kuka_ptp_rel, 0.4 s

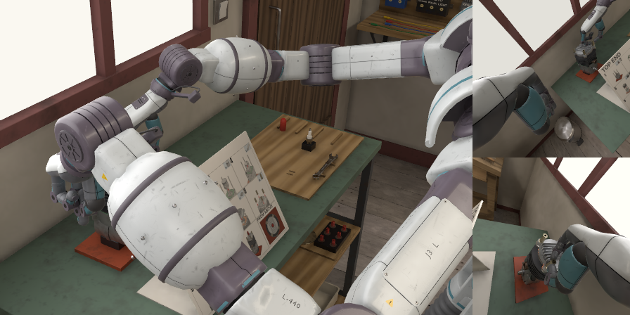R joints 79 27 -65 88 60 -63 12, 797 39 252, 4 4 -100, 73 68 6, 3, tips 24 39 133, 27 72 135, 9 54 93. L joints 57 64 -19 98 81 -83 -11, 678 474 401, 0 0 -100, -87 50 0, 0, tips 29 -55 100, 26 -61 154, 8 -55 93. Torso joints 539. Base. Camera 178 1207 1038, 25 -82 -51, -95 -31 3

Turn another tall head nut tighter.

R: GRIP(0.0)
R: SET_thumb({thumb_x 2.1, thumb_y 17.8, thumb_z -8.8})
R: SET_index({index_x 3.9, index_y -16.8, index_z -10.2})
R: SET_middle({middle_x 0.0, middle_y -0.1, middle_z -5.9})
L: PTP_REL {A1 -0.05, A2 0.02, A3 0.02, A4 -0.05, A5 0.03, A6 0.03, A7 -0.06}
